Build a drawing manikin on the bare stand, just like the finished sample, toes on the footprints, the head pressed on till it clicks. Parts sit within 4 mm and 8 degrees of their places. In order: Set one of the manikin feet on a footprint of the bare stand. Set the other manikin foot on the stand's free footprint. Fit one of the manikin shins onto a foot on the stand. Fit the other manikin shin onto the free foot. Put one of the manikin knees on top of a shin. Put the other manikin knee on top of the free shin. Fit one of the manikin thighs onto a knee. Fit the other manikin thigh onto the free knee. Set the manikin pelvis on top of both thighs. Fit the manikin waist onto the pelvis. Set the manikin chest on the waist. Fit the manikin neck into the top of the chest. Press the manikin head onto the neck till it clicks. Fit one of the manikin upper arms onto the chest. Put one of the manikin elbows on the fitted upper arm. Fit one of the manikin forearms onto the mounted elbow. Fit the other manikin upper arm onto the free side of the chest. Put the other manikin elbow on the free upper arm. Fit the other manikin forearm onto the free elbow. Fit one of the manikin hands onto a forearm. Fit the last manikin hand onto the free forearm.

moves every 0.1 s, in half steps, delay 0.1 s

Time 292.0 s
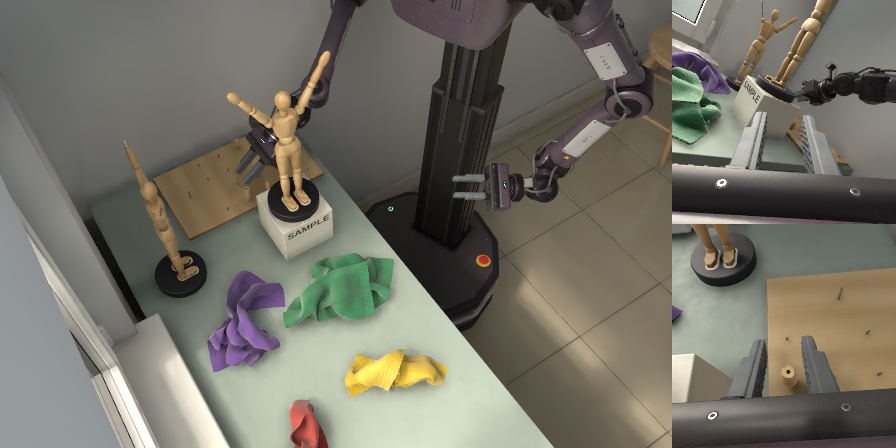C555 R433842527435564459447500585031e506763617 L566825506401488494500457590030e649753510

R500566500501500498500e501516463
R500568500
R502552501
R504538501
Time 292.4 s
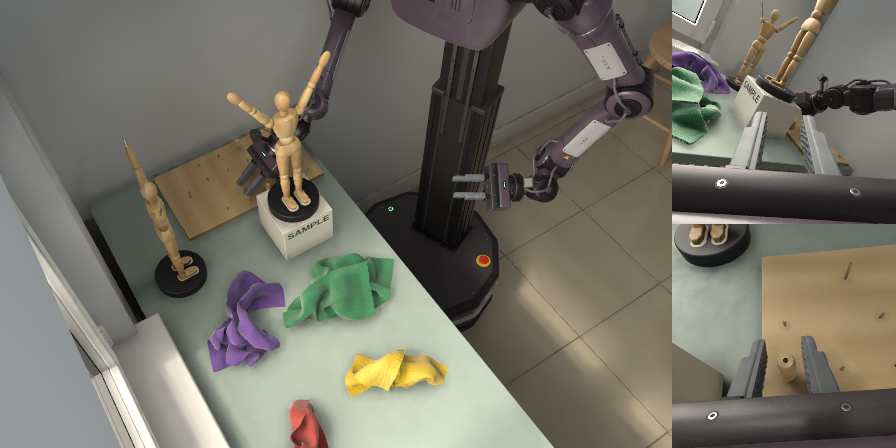C555 R432854527435564459447500585031e506766611 L566825506401488494500457590030e649753510

R501530502
R499520502
R501508502
hold
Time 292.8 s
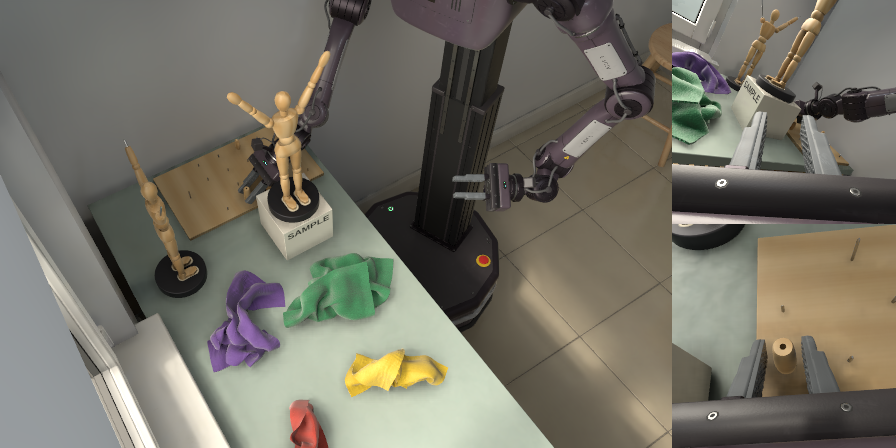C555 R433861527435564459447500585031e505767606 L566825506401488494500457590030e649753510

R501498502498500499480
hold
hold
hold
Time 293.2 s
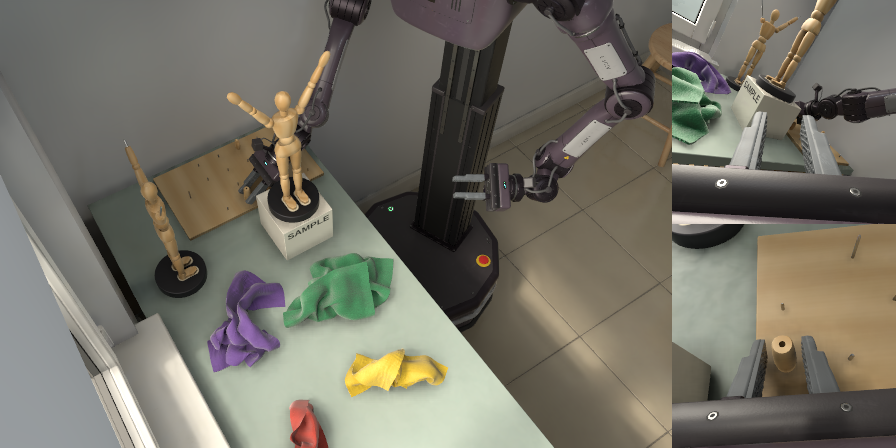C555 R433861527435564459447501585031e505767606 L566825506401488494500457590030e649753510

hold
hold
hold
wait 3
R499480502
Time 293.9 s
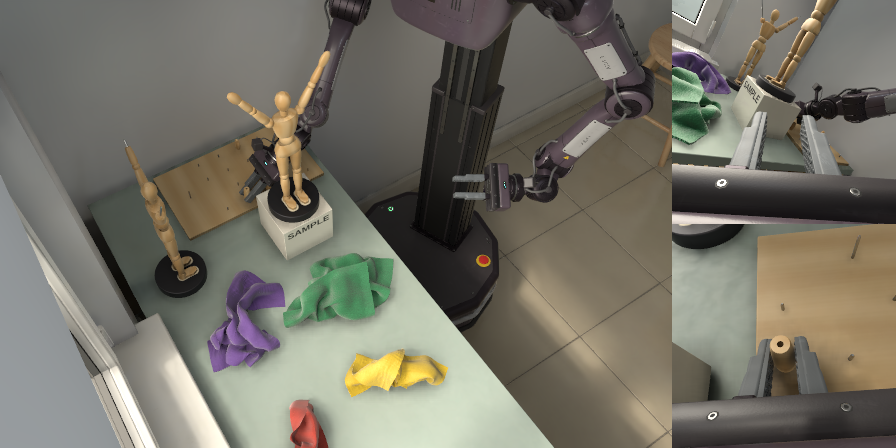C555 R433861527435564459447501585019e505767606 L566825506401488494500457590030e649753510

R499456502
R501432502
R499412502e511482547
R495412496
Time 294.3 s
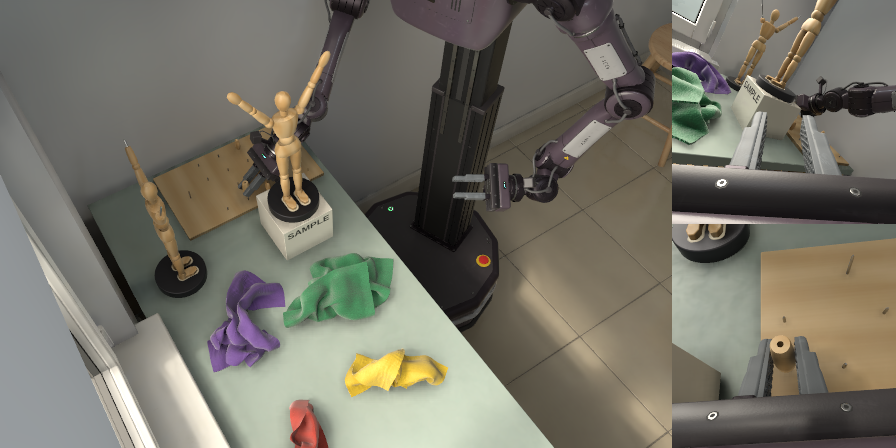C555 R433850527436564459447501585019e506764615 L566825506401488494500457590030e649753510

R486422485501502498500
R468438467499502491500
R453450448497502489500
R446456436496502486500e468516453
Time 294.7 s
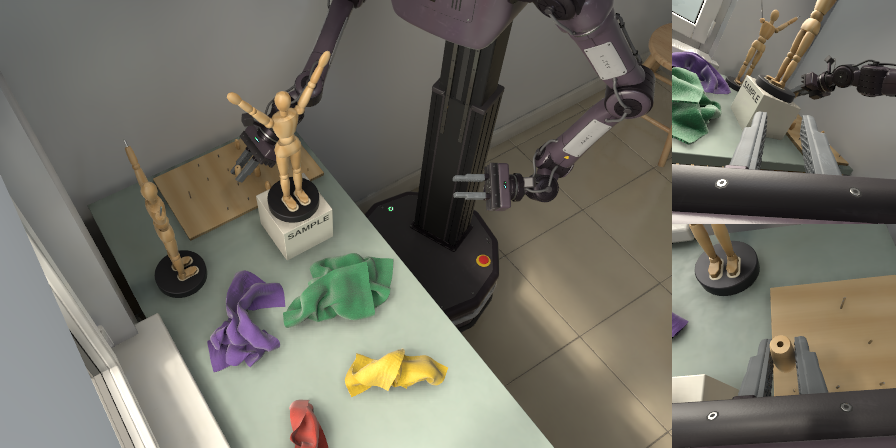C555 R428834522438567459448503585019e502764615 L566825506401488494500457590030e649753510

R449458428494498486500e469516443
R461454421491492487500e469512444
R471446418489486488500e468508446
R485440418488478490500e468504453
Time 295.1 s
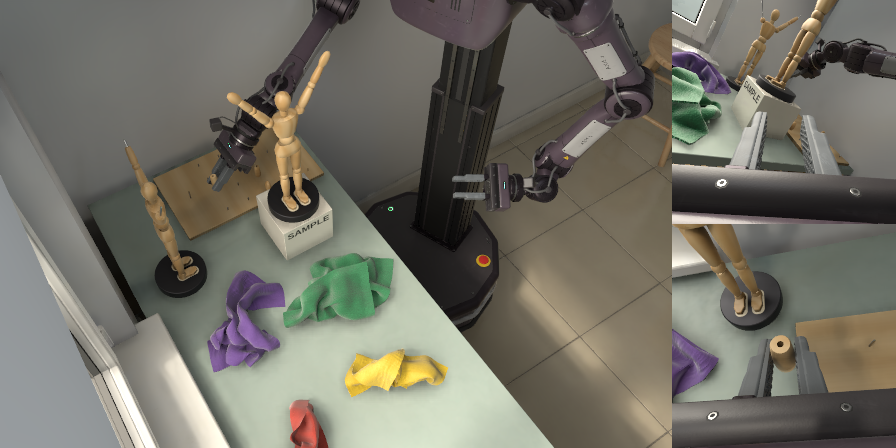C555 R417824505446570454446513583019e495767603 L566825505401488494500457590030e649753510

R495436419489470495500e467500457
R504436426490466497500e467496458
R508434433492466500500e466494460
R507434442495466503500e461490463
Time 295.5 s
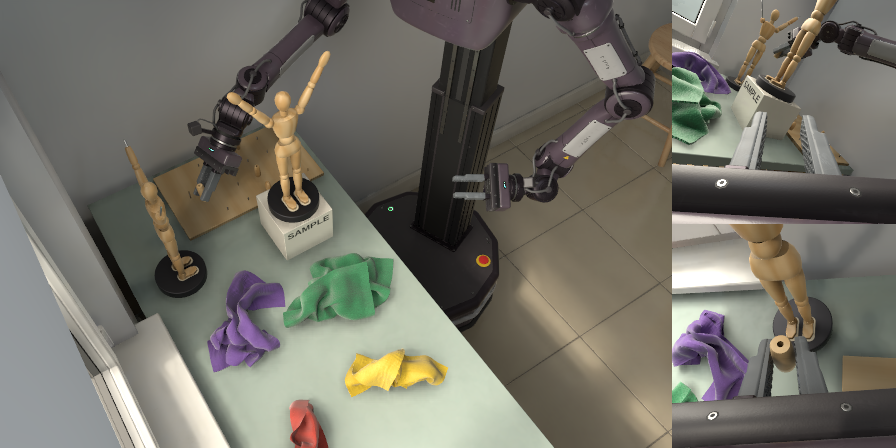C555 R416810487461568438429521568019e488766594 L566825506401488494500457590030e649753510

R505436449498464506500e455486461
R501436454500464506500e452482460
R498434458502466507500e448478457
R498432460503466509500e447472455
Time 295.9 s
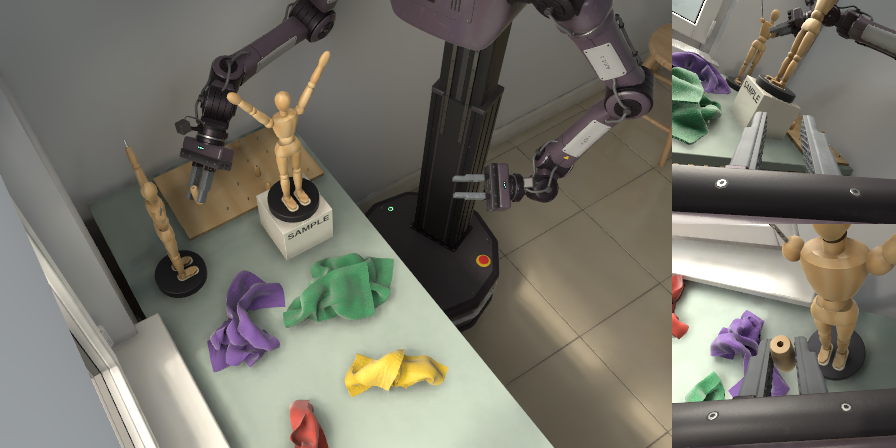C555 R417796475476566429413518546019e477762585 L566825506401488494500457590030e649753510

R495430463505466512500e446464452
R492426464509468513500e445458448
R490420464512472516500e443450441
R489416461516476517500e446442436
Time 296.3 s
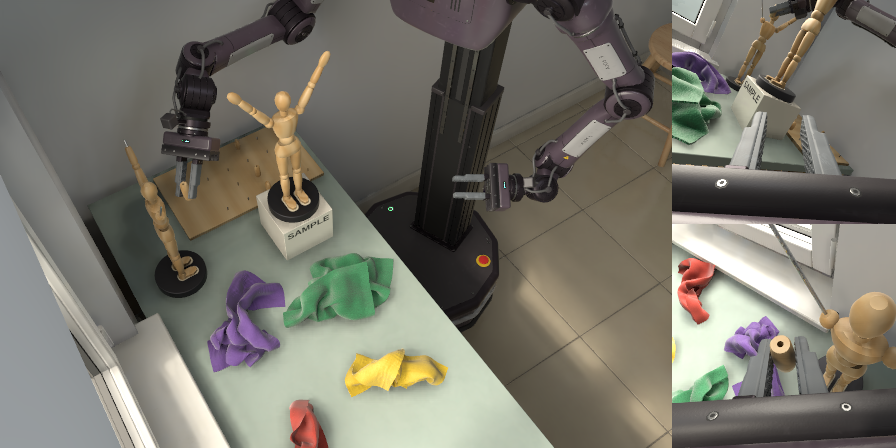C555 R416783467487568428404509526019e468756577 L566825506401488494500457590030e649753510

R487414460519478518500e451432428
R488416459523484520500e457422422
R491422455526488518500e469416417
R496438451528490519500
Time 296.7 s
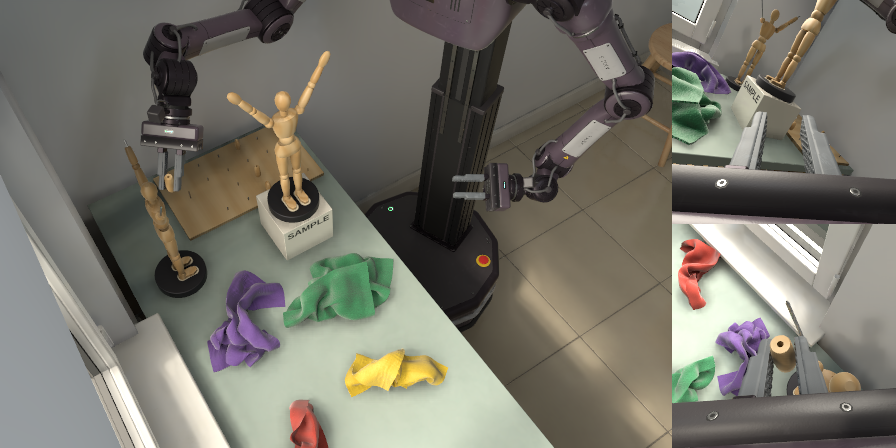C555 R412764458488576436401492510019e458741562 L566825506401488494500457590030e649753510

R501458448530492518500
R504482445529490515500
R508502448527488514500
R507518464519492512500
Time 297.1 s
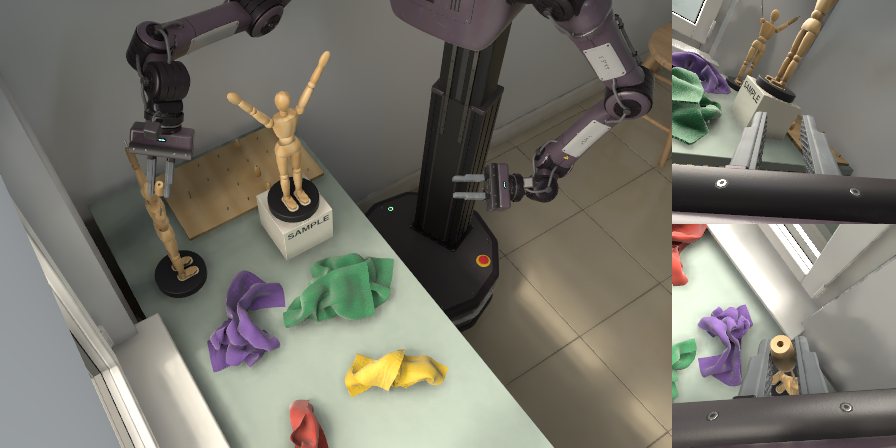C555 R412755446482586453402479499019e456722544 L566825506401488494500457590030e649753511

R503524482510496507500
R501518496
hold
hold
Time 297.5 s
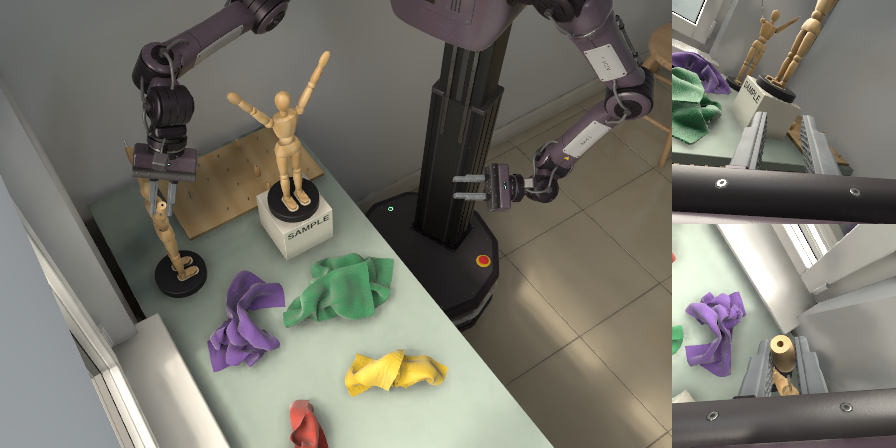C555 R413760440478590462404473492019e458715537 L566825505401488494500457590030e649753511

hold
hold
hold
R503500503
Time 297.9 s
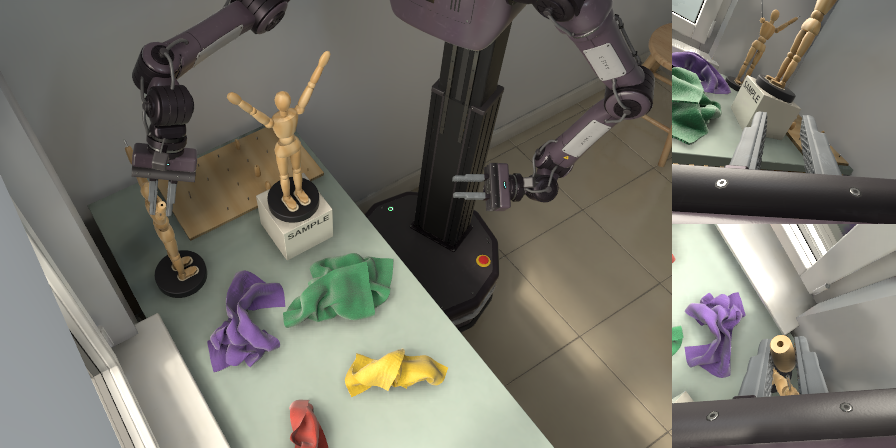C555 R412760440478590461404474492019e458715537 L566825506401488494500457590030e649753511

R505500504
hold
hold
hold
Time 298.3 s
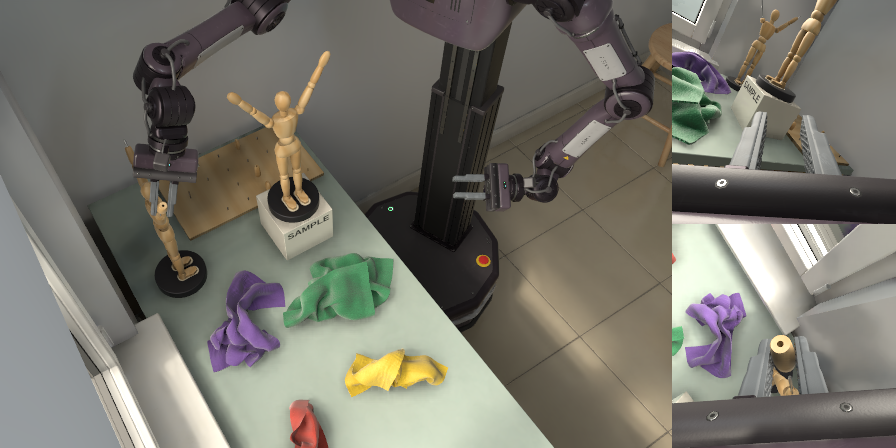C555 R413760440479590461404474492019e458715537 L566825506401488494500457590030e649753511

R498504514501500498500
R495510524499500496500
R493514523
R495512517499502498500
R496510513
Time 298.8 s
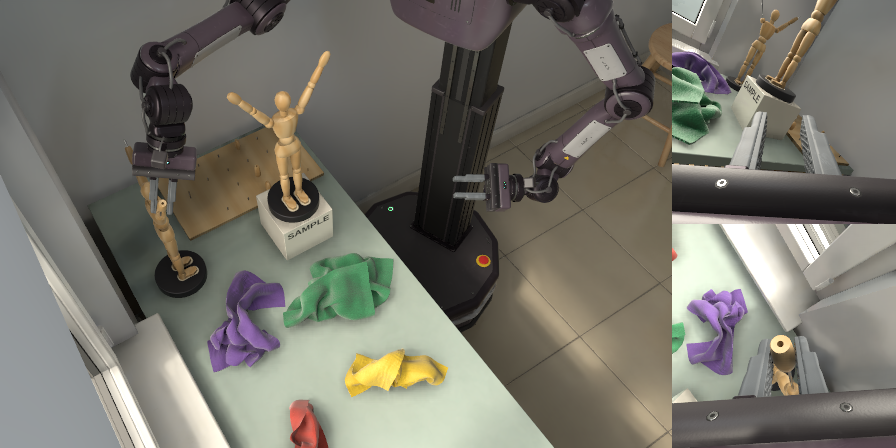C555 R412762443480590461403475492019e457717539 L566825505401488494500457590030e649753511

R499510510
R500508506
R500506506
R498508508
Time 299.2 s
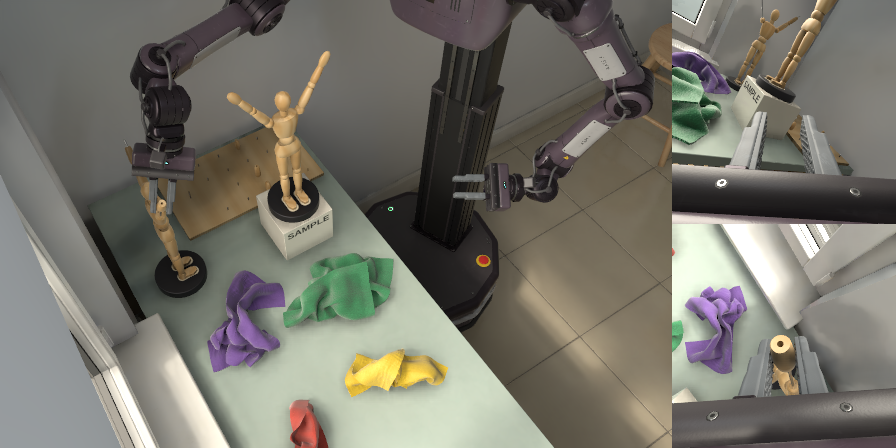C555 R411765445480590461403476493019e457719541 L566825505401488494500457590030e649753511

R498508508
R500504508
hold
hold
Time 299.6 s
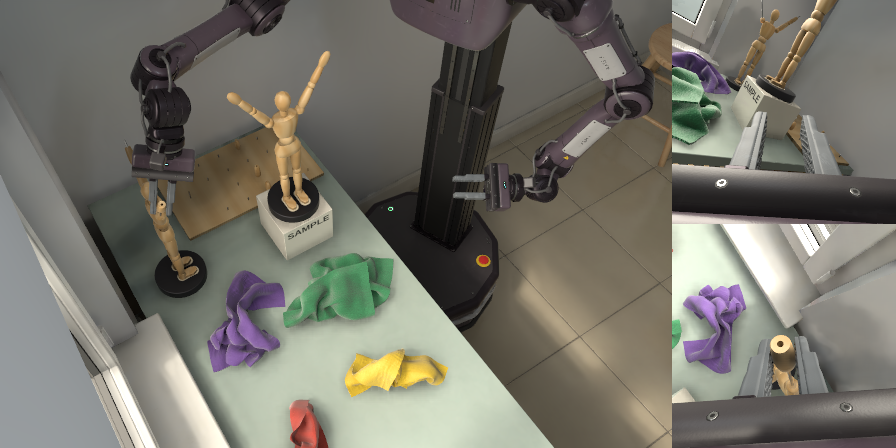C555 R410767446481590461403476493019e456720542 L566825506401488494500457590030e649753511

hold
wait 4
R496510511
R492526520
R485544529
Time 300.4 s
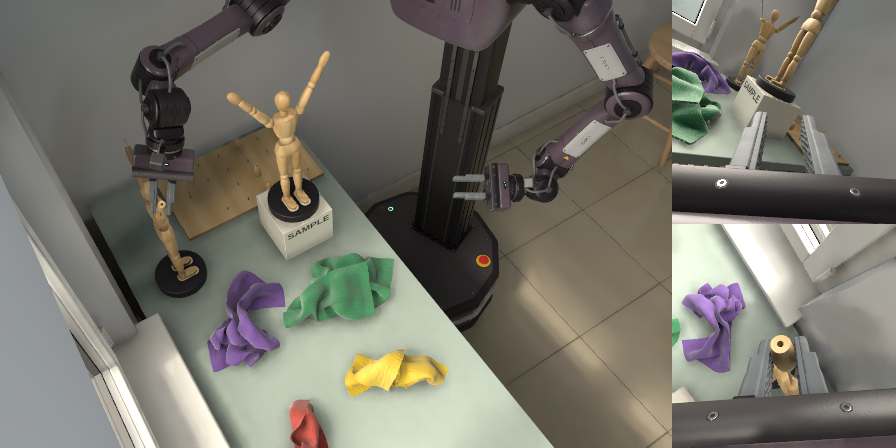C555 R409769448480590461403476493019e456722543 L566825505401488494500457590030e649753511

R482556532
R481560536
R483558535
R485546529
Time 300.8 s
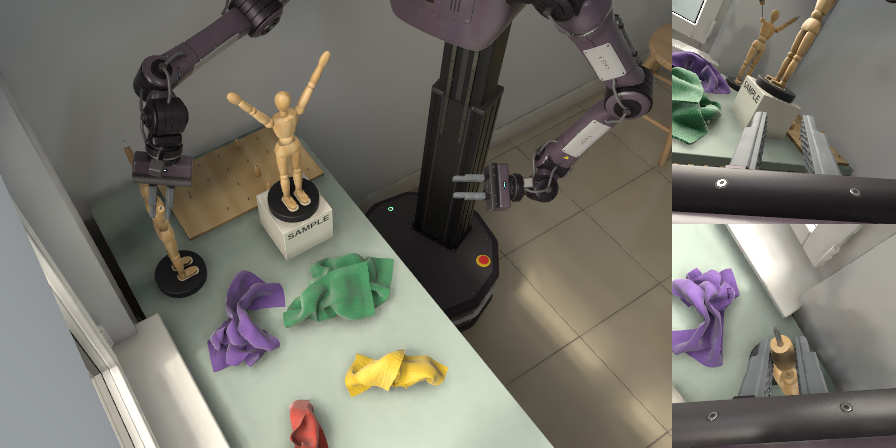C555 R405781454481590461403476493019e455726548 L566825506401488494500457590030e649753511

R490532520
R495522515
R499514510e495494503
R500504506
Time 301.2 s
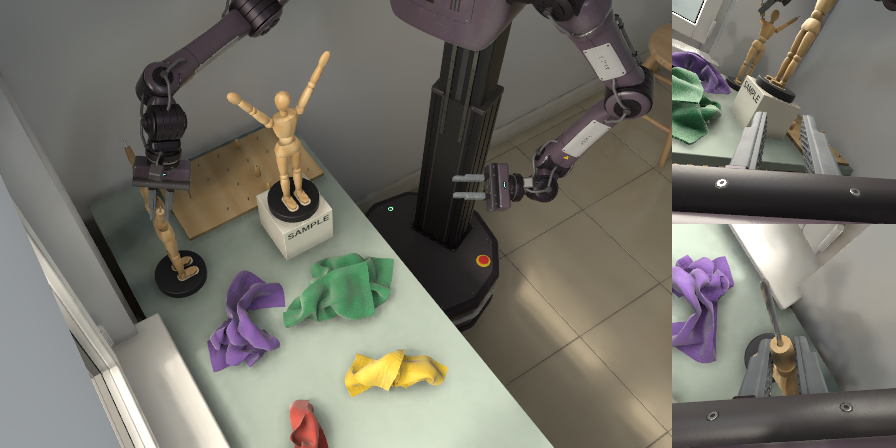C555 R403789457481590461403476493019e454729552 L566825506401488494500457590030e649753511

hold
hold
hold
R507498504500490500500
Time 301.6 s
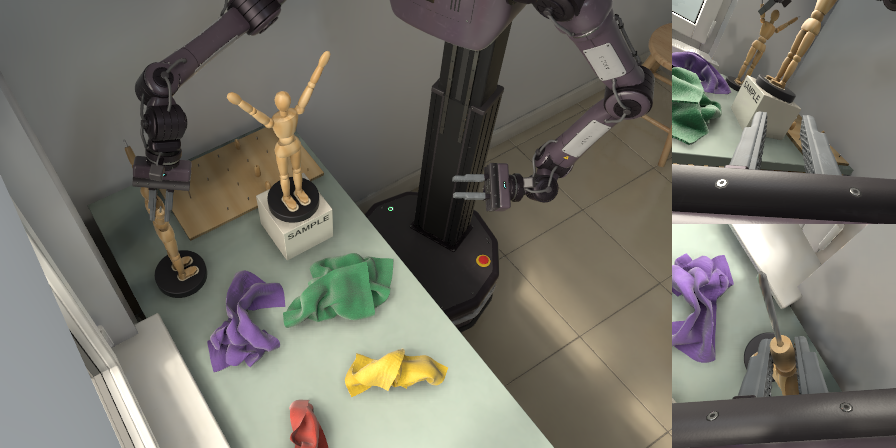C555 R403789458480590461403476493019e453729553 L566825506401488494500457590030e649753511

R510498507500480500500
R508498507500486500500
hold
R501498502500502500500e495488494
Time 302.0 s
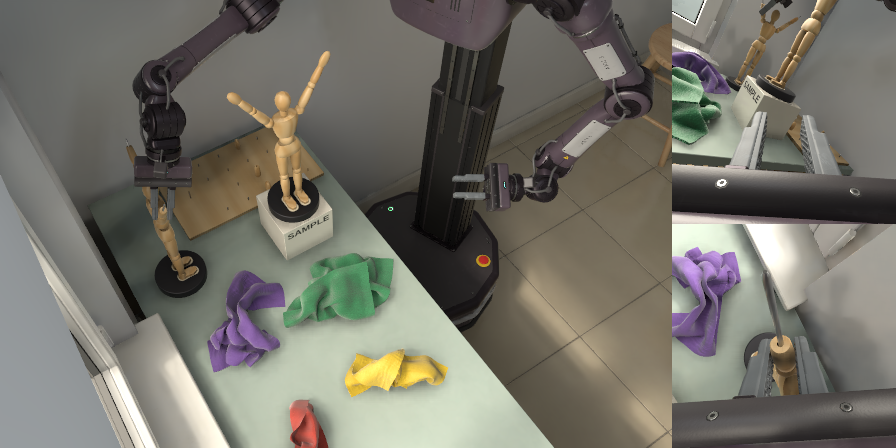C555 R404789458484590459404476484019e453728553 L566825506401488494500457590030e649753511

R500498500500504500510
R499496502500502500509
hold
hold
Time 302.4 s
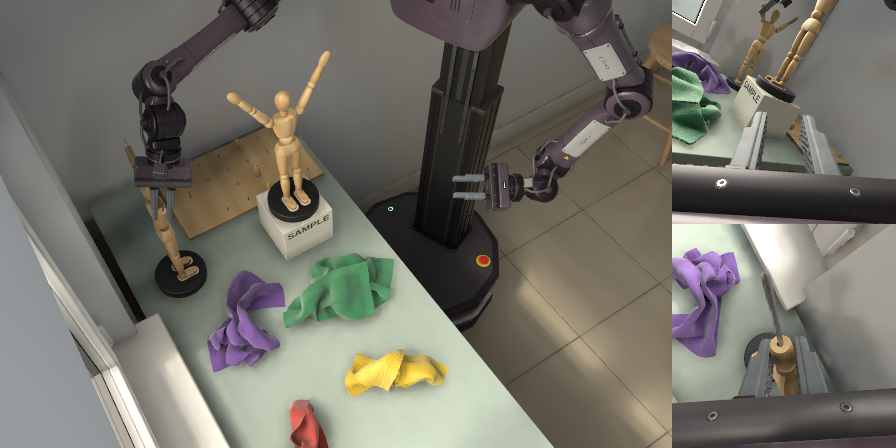C555 R404789458484590460404476486019e452727553 L566825506401488494500457590030e649753510

hold
hold
hold
hold
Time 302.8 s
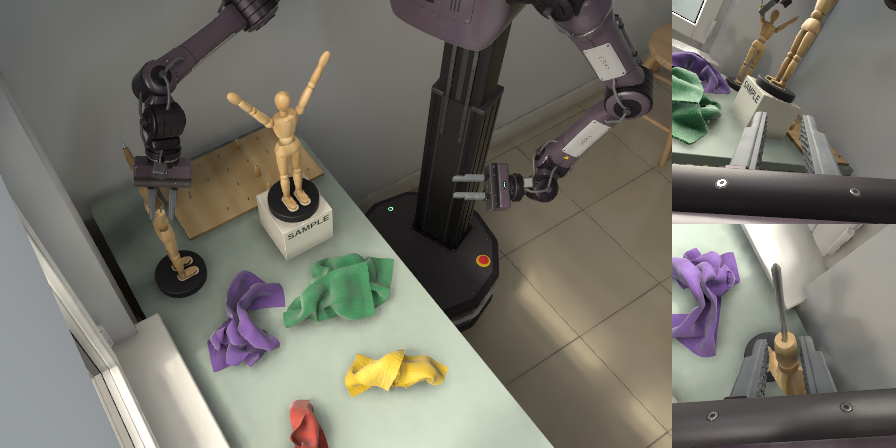C555 R404789458484590460404476486028e452727553 L566825506401488494500457590030e649753510

hold
R509480492
R516460482
R526436470
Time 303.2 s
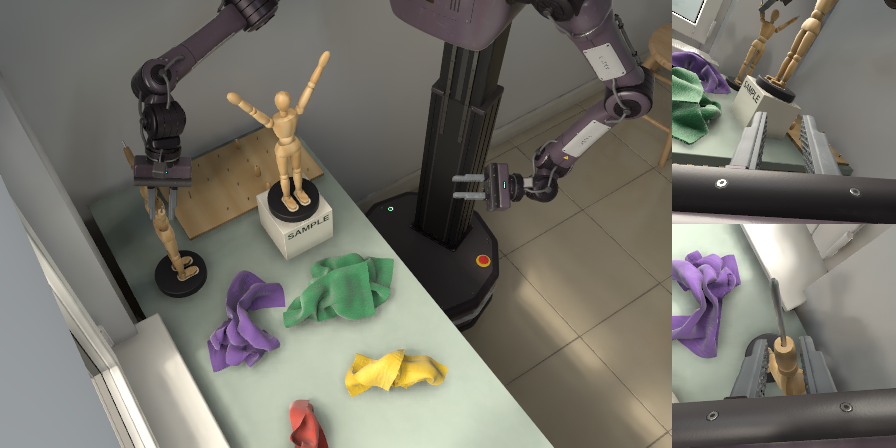C555 R405785456484590460404476486028e452725551 L566825506401488494500457590030e649753510

R533418462
R536410459
R534410458
R524420468500502500500
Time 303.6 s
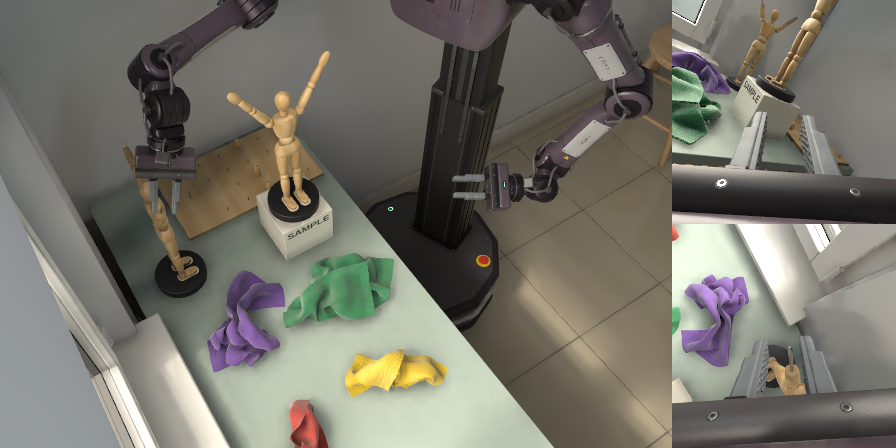C555 R412766447484590460404476486028e454717543 L566825506401488494500457590030e649753510

R512434481498506501500
R484452504493516502500
R458468523489524503500
R445482536484530504500
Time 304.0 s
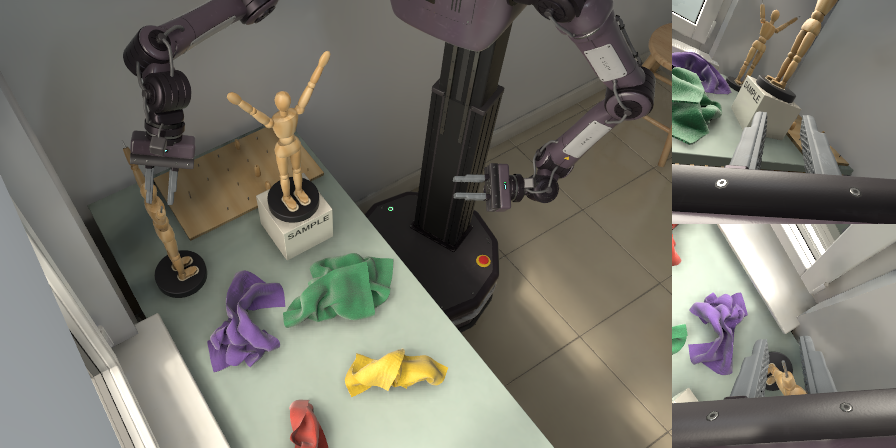C555 R409755446477588458403474498028e453713543 L566825505401488494500457590030e649753510

R447490538484532504500
R449494537484532504500e488534538
R452496533485532502500
R456500535485534502500
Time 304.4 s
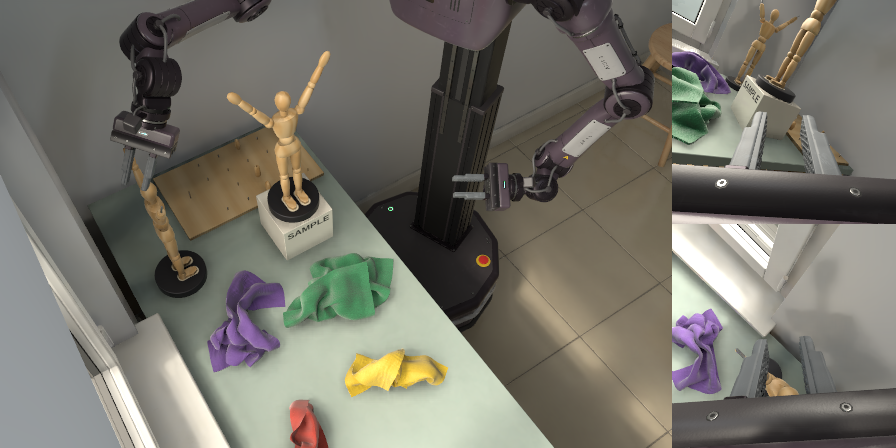C555 R397754453465582455407474525028e449721553 L566825506401488494500457590030e649753510

R455502537485534502500
R457504539484532499500
R459504540484532497500
R461504538486532498500
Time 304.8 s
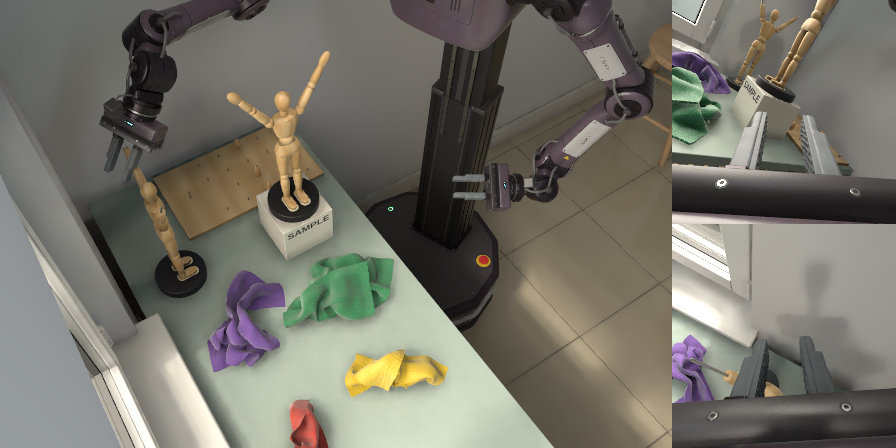C555 R388754460455577455415478548028e448725559 L566825506401488494500457590030e649753510

R463504539486534498500
R467506540486534498500
R469506541487532496500
R469506541485532495500e505518518
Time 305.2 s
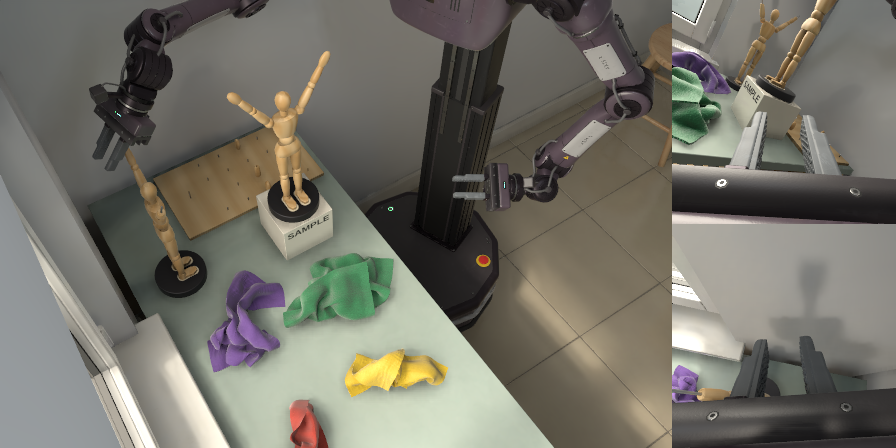C555 R379756470445574461432488572028e447729567 L566825506401488494500457590030e649753510

R471508541485532495500
R475510540487532494500
R475508542487534494500
R476510543487534494500
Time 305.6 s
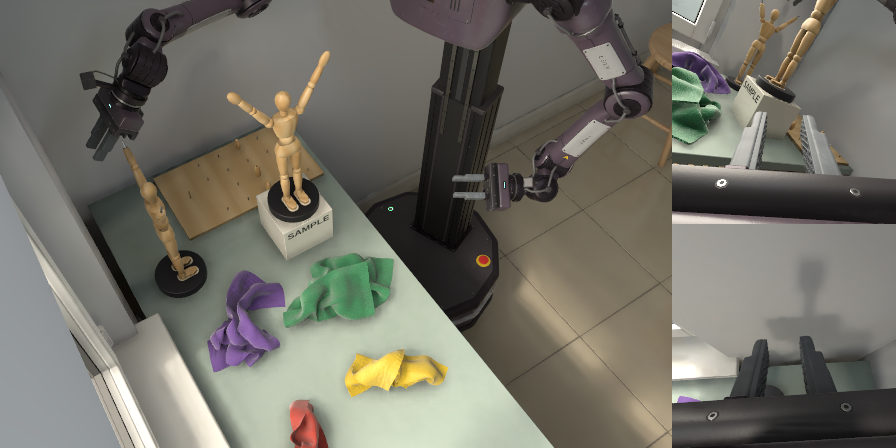C555 R372758479439573468452499588028e448732571 L566825506401488494500457590030e649753511

R480512544489534495500
R483512543489532495500
R485512543487532494500
R486514546487534494500
